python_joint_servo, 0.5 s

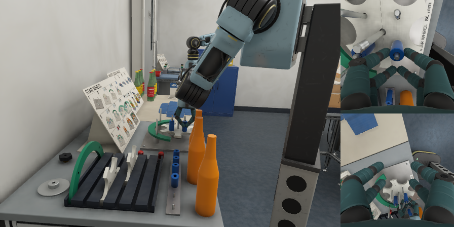R joints 88 63 -103 102 -95 78 32, 462 -308 212, -2 -3 -100, -99 -14 3, 46, tips 18 -31 131, 19 31 131, -19 31 130, -19 -31 130. L joints 30 1 -65 84 26 -94 91, 370 -56 72, 3 -1 -100, -89 -46 -2, 20, tips 19 17 131, 19 -19 131, -19 -8 129, -19 8 128. Torso joints 856. Base. Camera -78 879 426, 47 -83 -29, -86 -50 4
right.servo_j([1.542, 1.093, -1.799, 1.782, -1.653, 1.362, 0.564])
right.gripper.move(0.046)
right.move_thumb(0.018, -0.031, 0.131)
right.move_index(0.019, 0.031, 0.131)
right.move_middle(-0.019, 0.031, 0.130)
right.move_ring(-0.019, -0.031, 0.130)
left.servo_j([0.521, 0.025, -1.129, 1.464, 0.460, -1.646, 1.592])
left.gripper.move(0.020)
left.move_thumb(0.019, 0.017, 0.131)
left.move_index(0.019, -0.019, 0.131)
left.move_middle(-0.019, -0.008, 0.129)
left.move_ring(-0.019, 0.008, 0.128)
torso.move(0.856)
base.move(0.000, 0.000, 0.000)

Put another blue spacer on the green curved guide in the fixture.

right.servo_j([1.542, 1.093, -1.799, 1.783, -1.654, 1.362, 0.566])
right.move_thumb(0.018, -0.031, 0.130)
right.move_ring(-0.019, -0.031, 0.131)
left.servo_j([0.523, 0.104, -1.094, 1.632, 0.501, -1.742, 1.597])
left.gripper.move(0.036)
left.move_thumb(0.019, 0.026, 0.131)
left.move_index(0.019, -0.026, 0.131)
left.move_middle(-0.019, -0.025, 0.131)
left.move_ring(-0.019, 0.024, 0.130)
